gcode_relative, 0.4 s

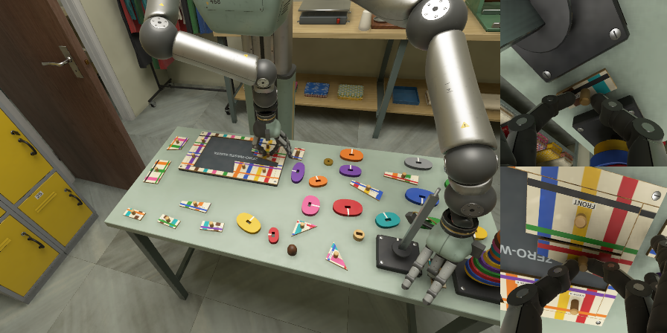R 274 152 818, 0 -1 -100, -43 90 -1, 7, tips 0 -13 145, 23 78 145, 0 11 147, -23 78 145. L 511 688 807, 12 13 -98, -87 49 -4, 16, tips 0 17 145, 23 -103 129, 0 -17 146, -23 -100 131. Base. Camera 926 450 1478, -61 -35 -71, -42 90 -10

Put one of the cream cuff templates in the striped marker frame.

T1 G91 G1 X-1.8 Y1.5 Z-2.6 A0.0 B0.0 C0.0 S8.0
T1 M100 (thumb) 0.0 -8.7 2.1
T1 M100 (middle) 0.0 13.1 5.7
T2 G91 G1 X0.0 Y-0.5 Z-0.5 A0.0 B0.0 C0.0 S0.0
T2 M100 (thumb) 0.0 -5.2 0.0
T2 M100 (middle) 0.0 4.2 0.0
